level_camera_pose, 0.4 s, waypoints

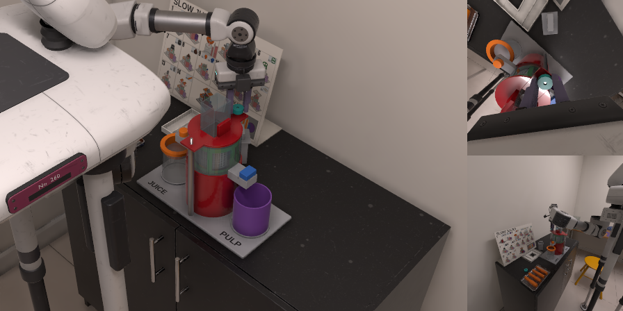R 57 1002 1326, 0 100 0, 98 0 21, 27. Base. Camera 1267, 3 66 75, 100 -5 0
R514750582500600500598500521027 B500500500

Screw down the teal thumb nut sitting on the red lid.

R514750581500600500572500431022
